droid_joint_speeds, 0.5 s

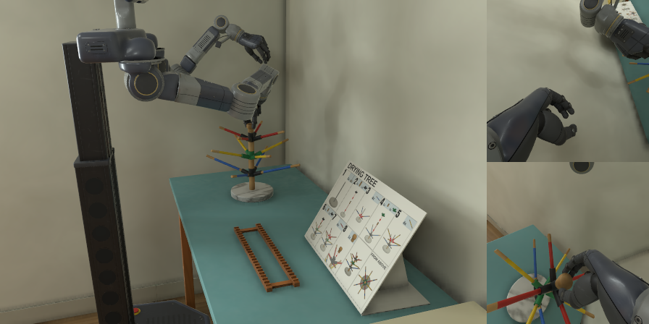R joints -10 76 -70 53 94 -72 -50, 465 189 303, 0 -1 -100, -28 96 -1, 25, tips 14 28 124, 24 68 125, 6 68 125, -10 40 62, -21 40 56. L joints 66 78 -39 80 86 -81 -61, 565 410 534, 56 16 -82, -53 82 -20, 18, tips 15 -30 124, 24 -64 126, 6 -64 125, -10 -40 66, -21 -39 60. Torso joints 689. Base. Camera 158 -1484 718, 15 94 -32, 99 -17 -3

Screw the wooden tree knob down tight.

[0.17, 0.03, -0.33, 0.74, -1.15, 0.28, 2.46, 0.89, 0.000, 0.000, 0.000, 0.000, 0.000, 0.000, 0.000, 0.000, 0.000, 0.000, 0.001, -0.006, -0.001, 0.000, -0.005, 0.00, 0.00, 0.00, -0.01, 0.00, 0.00, 0.00, 0.80, 0.000, 0.000, 0.000, 0.000, 0.000, 0.000, 0.000, 0.000, 0.000, 0.000, 0.000, 0.000, 0.000, 0.000, 0.000, -0.001, 0.000, 0.000, 0.000]
